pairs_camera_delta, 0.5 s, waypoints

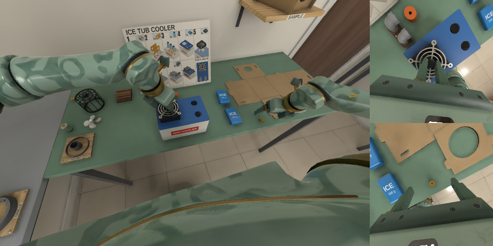R 377 -43 555, 2 20 98, 100 6 -3, 94. L -66 -66 465, 18 29 94, 80 51 -31, 19. Base. Camera 519, 0 -52 -85

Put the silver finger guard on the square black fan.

R: position x=+0 y=-1 z=+0 rotation rx=+0.0 ry=+0.0 rz=-0.1 | L: position x=+0 y=+0 z=+0 rotation rx=+0.0 ry=+0.7 rz=+0.1 grip=-6 | base forward=+0 left=+0 turn_left=+0.0
